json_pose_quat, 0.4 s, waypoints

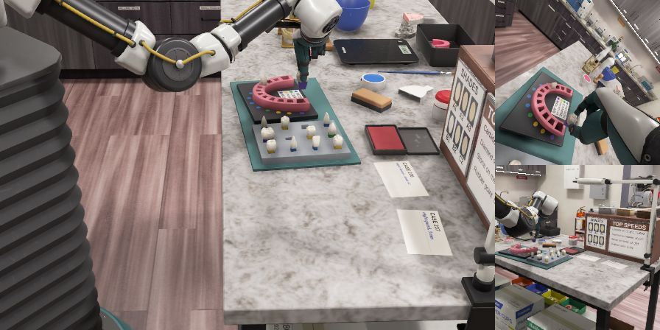R 582 -387 114, 12 4 -99, 70 70 11, 8, tips 15 31 124, 16 64 125, 6 44 63, -10 42 56, -22 42 51. Base. Camera -489 -1150 706, 64 55 -54, 66 -75 1
{"arm": {"position": [0.582, -0.387, 0.114], "rotation": [0.047, 0.382, 0.922, 0.038], "gripper": 0.008, "thumb": [0.015, 0.031, 0.124], "index": [0.016, 0.064, 0.125], "middle": [0.006, 0.044, 0.063], "ring": [-0.010, 0.042, 0.056], "little": [-0.022, 0.042, 0.051]}, "base": [0.000, 0.000, 0.000]}

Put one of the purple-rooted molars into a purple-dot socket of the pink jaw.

{"arm": {"position": [0.583, -0.387, 0.090], "rotation": [0.039, 0.411, 0.910, 0.023], "gripper": 0.000, "thumb": [0.016, 0.045, 0.119], "index": [0.017, 0.052, 0.121]}}
